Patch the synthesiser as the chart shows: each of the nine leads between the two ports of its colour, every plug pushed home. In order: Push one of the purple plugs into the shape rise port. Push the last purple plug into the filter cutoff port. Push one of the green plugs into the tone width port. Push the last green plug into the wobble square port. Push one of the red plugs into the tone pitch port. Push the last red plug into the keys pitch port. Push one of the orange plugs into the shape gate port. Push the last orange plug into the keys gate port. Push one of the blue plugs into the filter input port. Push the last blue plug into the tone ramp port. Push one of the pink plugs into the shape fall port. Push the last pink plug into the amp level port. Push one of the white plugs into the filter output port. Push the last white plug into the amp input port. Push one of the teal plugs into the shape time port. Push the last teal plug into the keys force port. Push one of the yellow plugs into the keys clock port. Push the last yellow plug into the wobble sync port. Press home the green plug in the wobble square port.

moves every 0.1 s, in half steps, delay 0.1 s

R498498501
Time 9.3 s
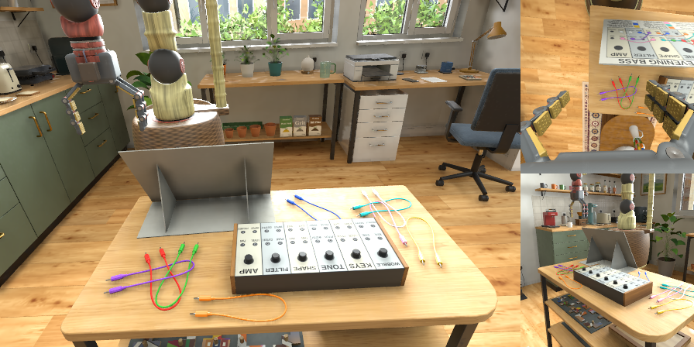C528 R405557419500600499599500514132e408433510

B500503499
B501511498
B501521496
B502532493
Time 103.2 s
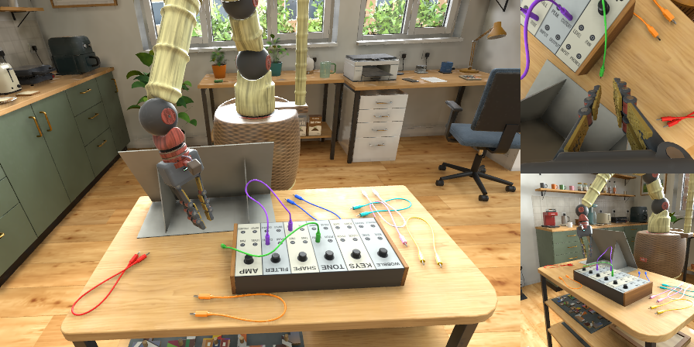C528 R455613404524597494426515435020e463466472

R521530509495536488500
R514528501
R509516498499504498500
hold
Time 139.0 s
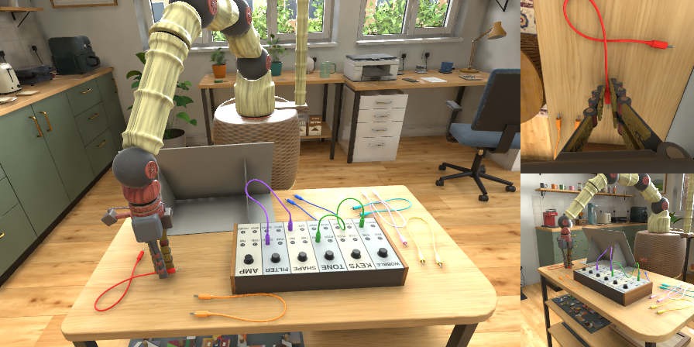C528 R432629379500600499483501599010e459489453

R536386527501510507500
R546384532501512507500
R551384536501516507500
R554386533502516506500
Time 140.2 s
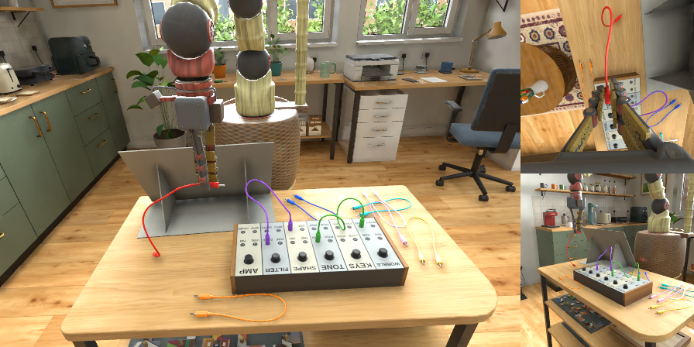C528 R468571380496600501510500600010e483455473

R623512485501500538500
R620520493505500543500
R619524499505500546500
R616530507506500550500
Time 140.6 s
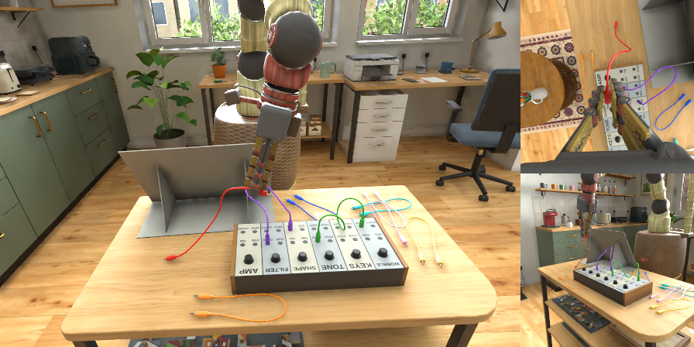C528 R491574376474596503511500599010e502461467

R612534518505500556500
R606540533506500560500
R601546545506500563500
R591552554507500564500
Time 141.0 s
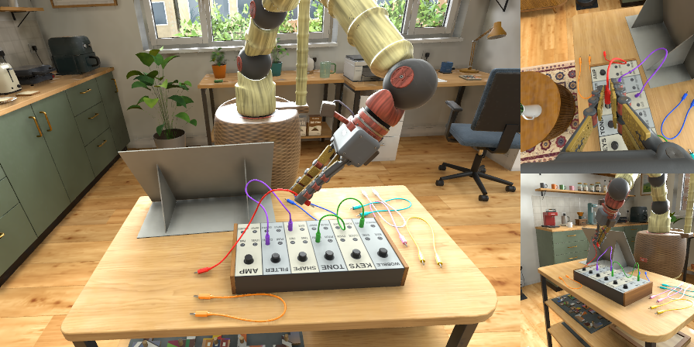C528 R519582379436576507511500599010e527478459

R577560558508500562500
R554568549506500550500
R531576537504500536500
R507574523503500519500
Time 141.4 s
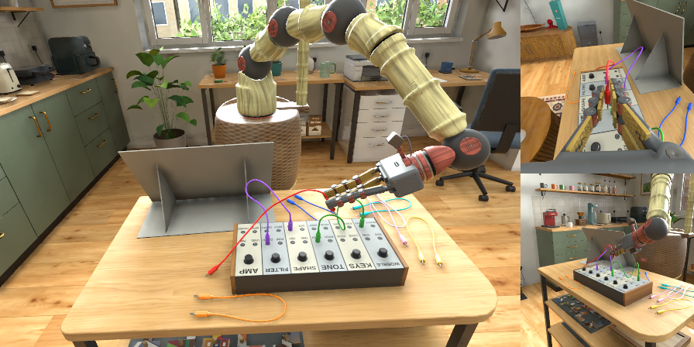C528 R537594389410543510511501599010e550506456

R492568515502500509500
R485554507
R488544505
R491522502
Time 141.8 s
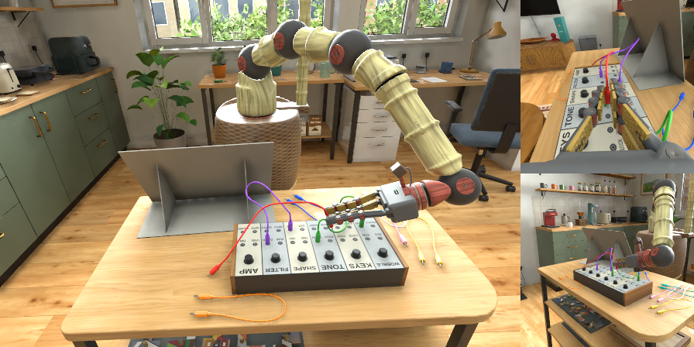C528 R538608392406533510511501599010e554522455

R495506504
hold
hold
hold
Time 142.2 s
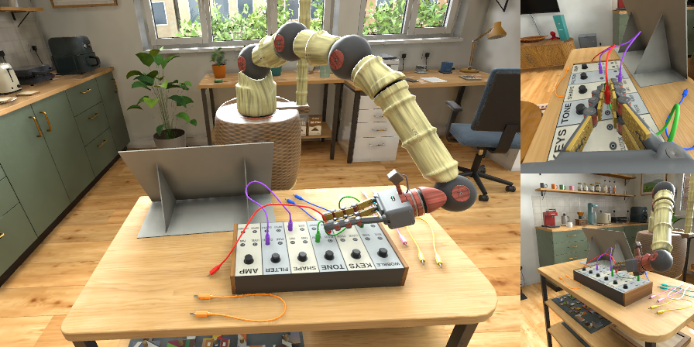C528 R537612392406534510511500599010e554524454

hold
R496496501
R493496501
hold
R494496502
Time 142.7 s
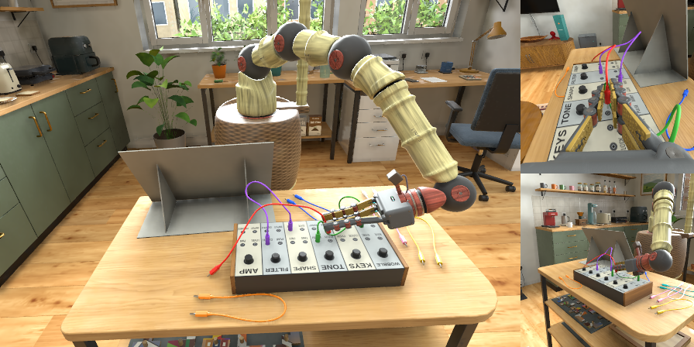C528 R536612392406534510511500599010e554524454

hold
hold
R497504503
R498512501
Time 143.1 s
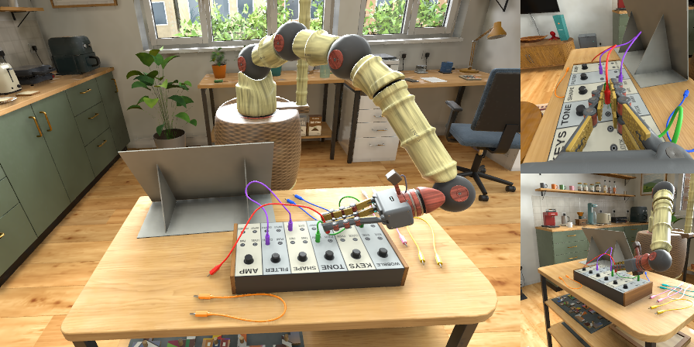C528 R536612392406534510511500599010e553523454

R498516501
R497512503
R497506503
hold
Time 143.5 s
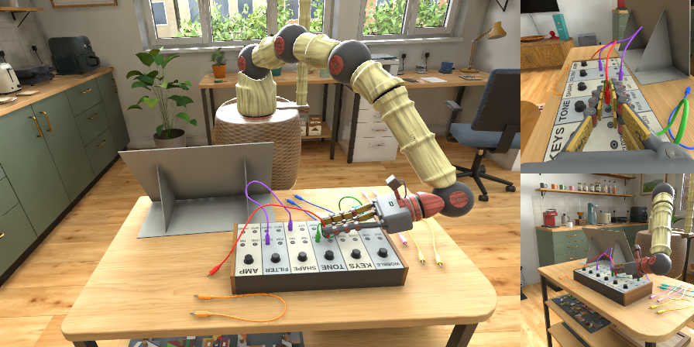C528 R536616392406533510511500599010e554527454

hold
R497500503
R497502503
R497504503
hold
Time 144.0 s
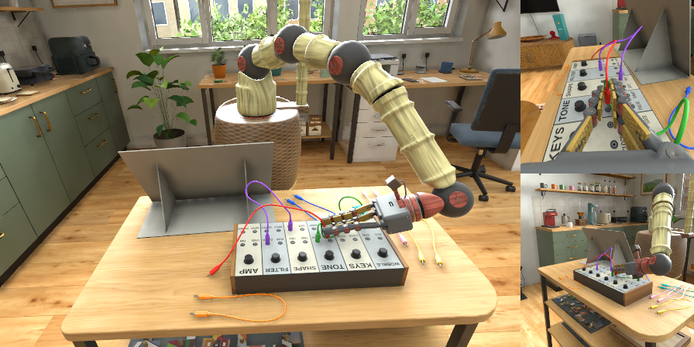C528 R536616392406533510511500599010e554527454

hold
R497506503
R497508503
hold
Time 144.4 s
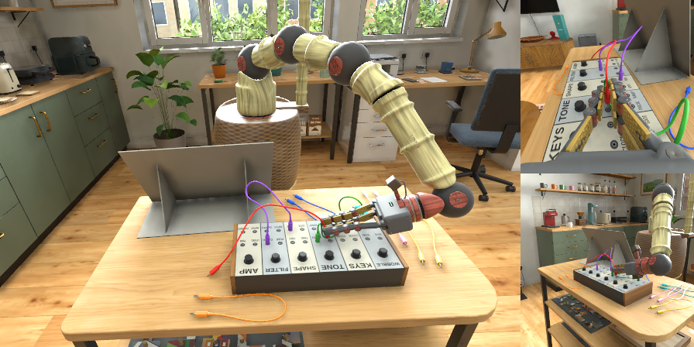C528 R536616392406533510511500599010e554528453

hold
R497508503
hold
hold
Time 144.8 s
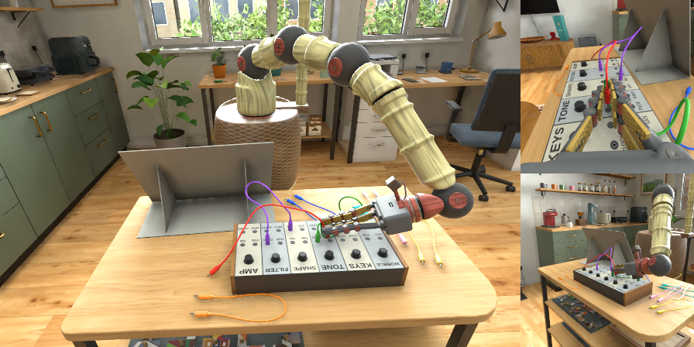C528 R536616392406533510511500599010e554528453

R498504501
R498502501
hold
R501504502
R501506502
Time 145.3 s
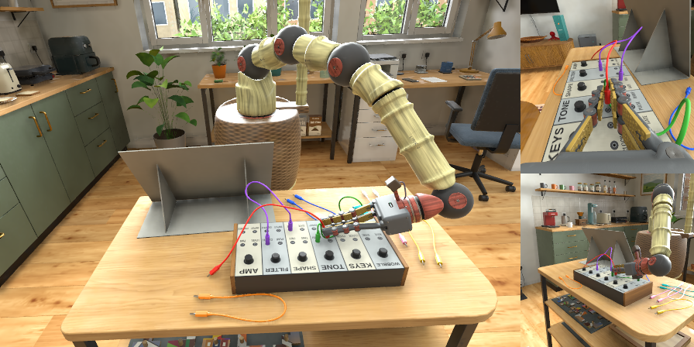C528 R536616392406533511511500599010e554528453

R501510502
R498506501
R498508501
R501508502499500493500
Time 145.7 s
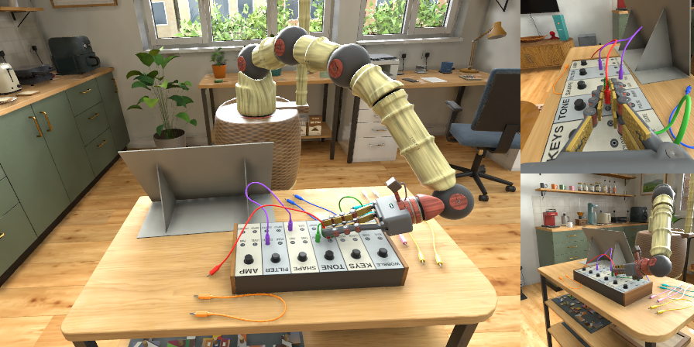C528 R536617392406533511511500599010e554529453

R503508500498500488500
R503506500496498477500
R503506500496498467500
R503504500496500461500
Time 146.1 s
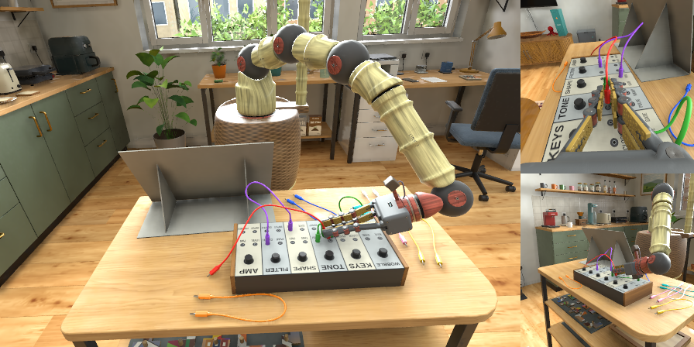C528 R536617392408539510511500599011e553525453

R503502500496502461500
R504502502495500463500
R507500499495500463500
R510500499493500461500
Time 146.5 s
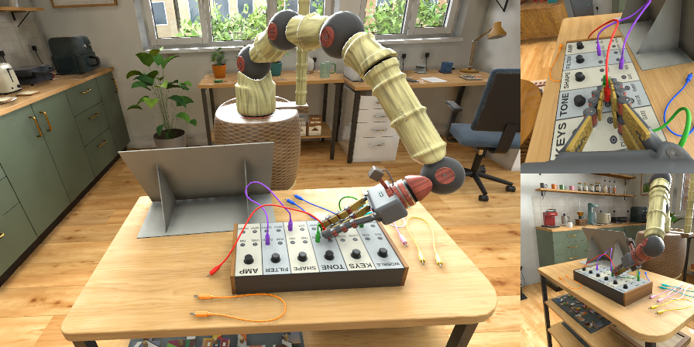C528 R536617392421560509511500599011e547509455

R507502499495500460500
R507504499493500461500
R501504502495500463500
R498500501496500461500
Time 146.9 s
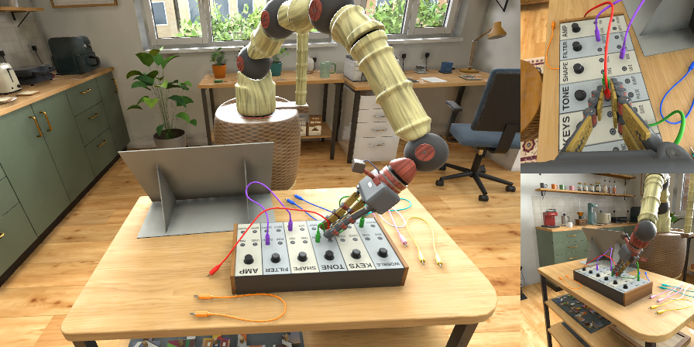C528 R537617392438578506511500599011e540495457

R496496501496500464500
R497496503496502477500
hold
hold
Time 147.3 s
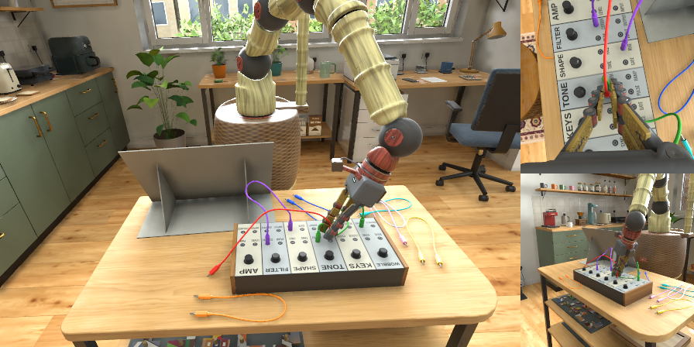C528 R536618392457590504511500599011e532485460

hold
R500496503500498497500
hold
R500496503500500497490
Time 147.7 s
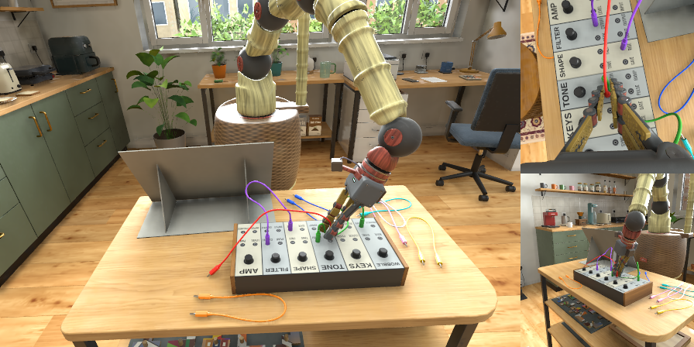C528 R536618392457590504511500599011e532485460

R501500502500500503500
R503506503501500507500
R503512503
R500514503501500502500
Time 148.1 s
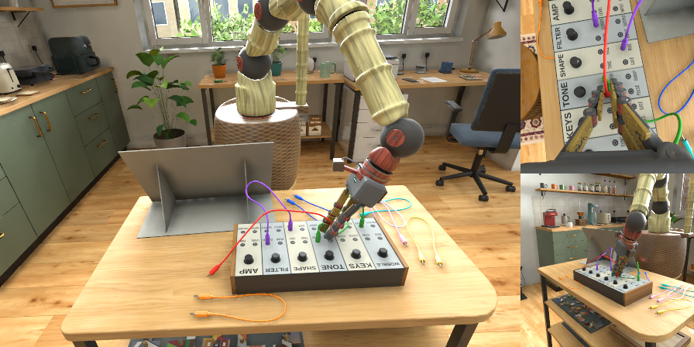C528 R537618392455589504511500599011e533486459

R498514504500500500500
R498514504500500500500
R500514503501500502500
R500514503500500503500
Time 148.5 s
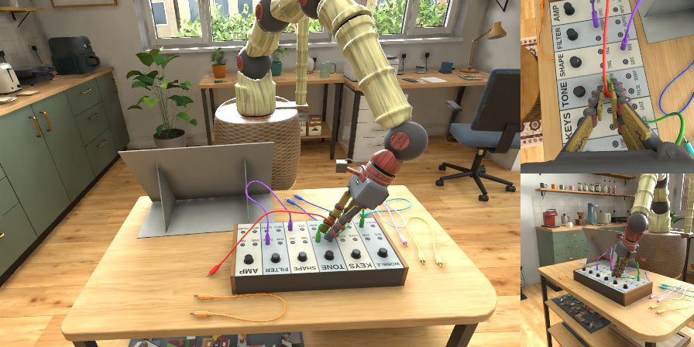C528 R537619392453588505510500599011e534488459

R500516503500500503500
R498516504498500501500
R498516504
hold
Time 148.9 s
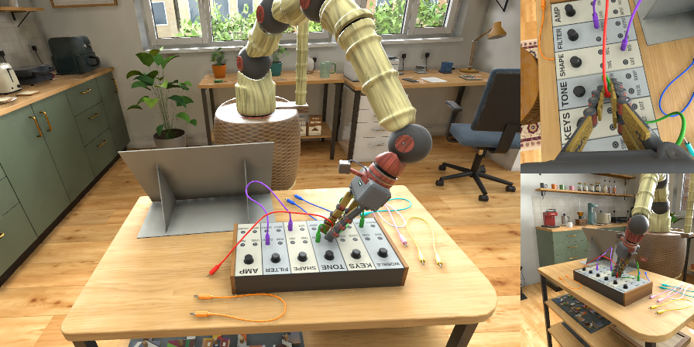C528 R537619392450587506510500599010e535490458

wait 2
R495518504
R494518505499502496500
hold
R494518505499500496500
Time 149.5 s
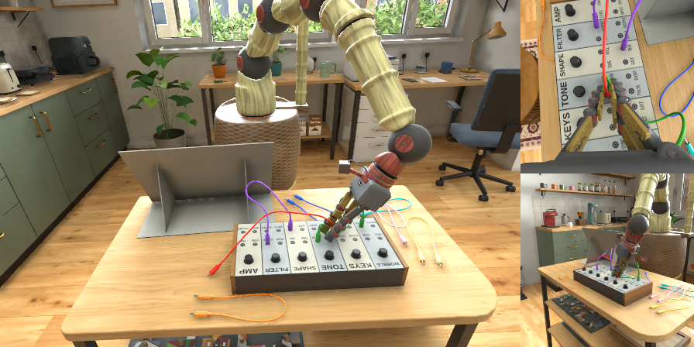C528 R537619392451587506511500599010e535490458

R494518505498500494500
R492518506
R492518506498500494500
R491518505498500494500
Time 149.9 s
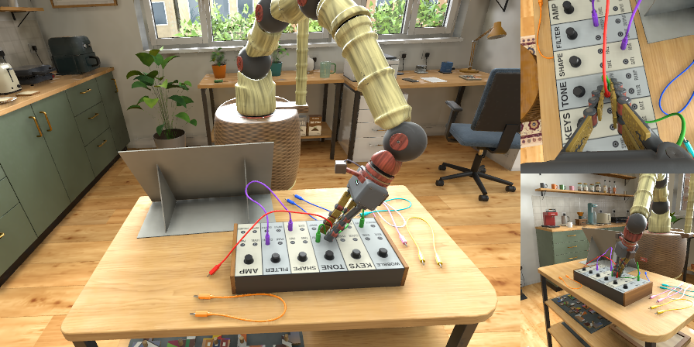C528 R537619392454589505511500599010e534488458

R491520505499500493500
R491520505499500496500
hold
hold
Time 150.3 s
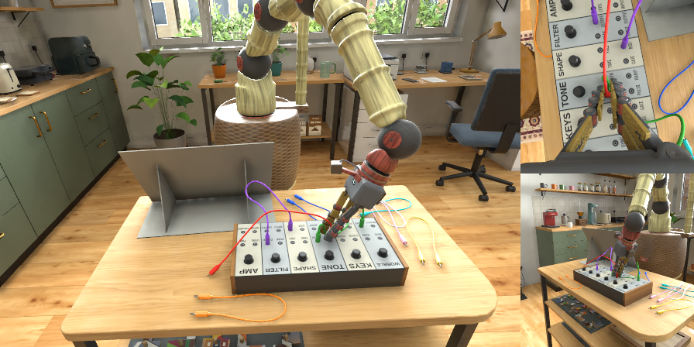C528 R536619392458590505511499599010e532486458

R494510508
R494502508
R494500508
hold
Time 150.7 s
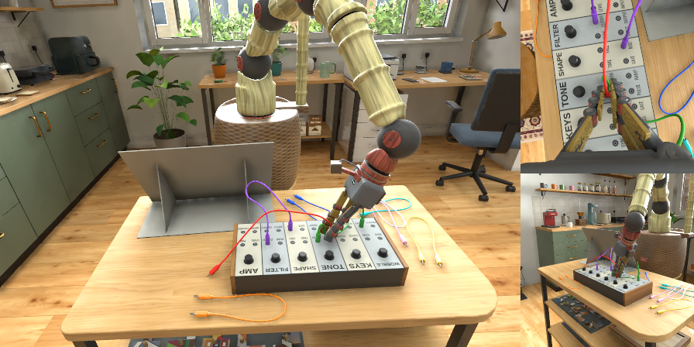C528 R536619392458591505511500599010e532486459

R494498508
R494494508
R494492508500500500500
R494488508
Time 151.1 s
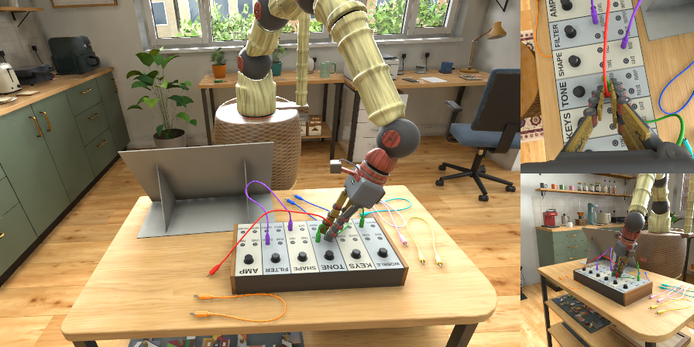C528 R536619392458591504511500599010e532485460

R494482508
R494476508
R494468508
R495462507
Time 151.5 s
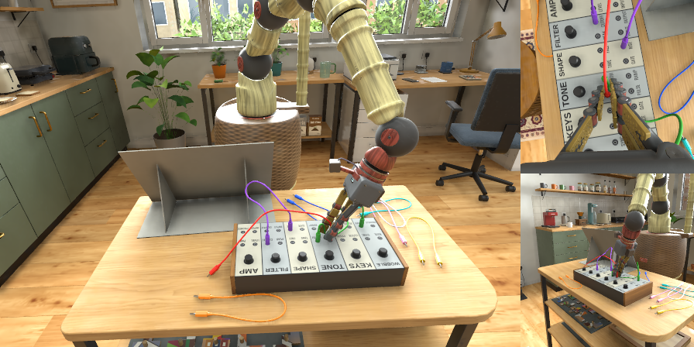C528 R536618392459591504511501599011e531483461

R497468505
R499474498
R499480498
R497486500
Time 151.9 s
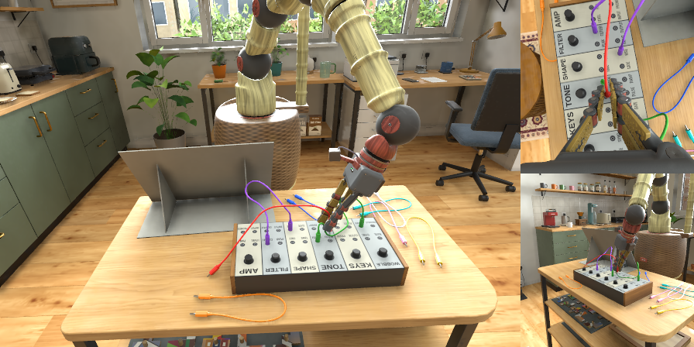C528 R536612393458591504511500599010e530480462

R497492503
hold
hold
hold
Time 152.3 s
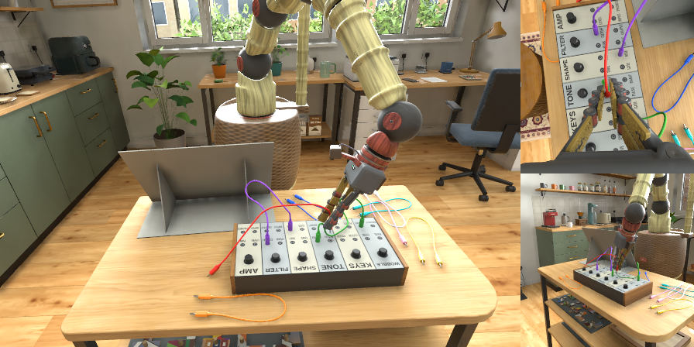C528 R536610392458591505511500599010e530479462

R496502501
R493508501
R493514501
R496516501
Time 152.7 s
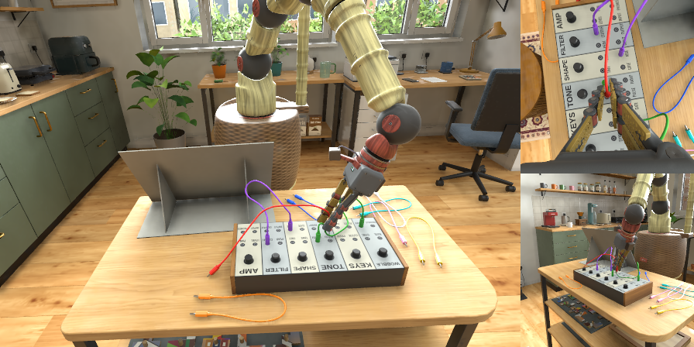C528 R535611392458591505511500599010e530480462

R500514503
R503510503
R504506502
R501504502
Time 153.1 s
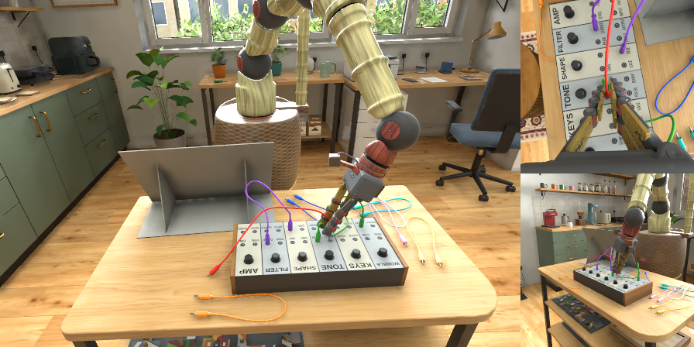C528 R536615392458591505511500599010e531482461

R501504502
R498504501
R498506501
R497508503
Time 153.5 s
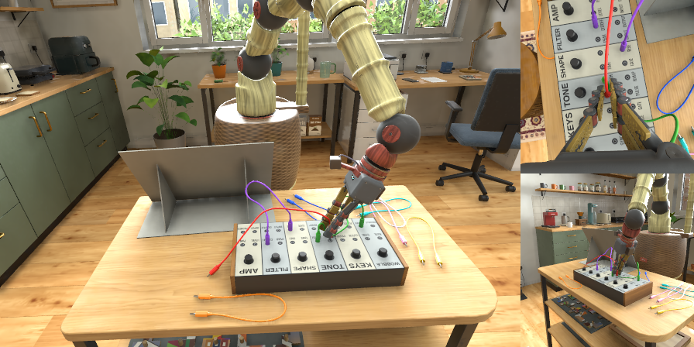C528 R536616392458591505511500599010e531483460

R498506504
R498506504
hold
hold
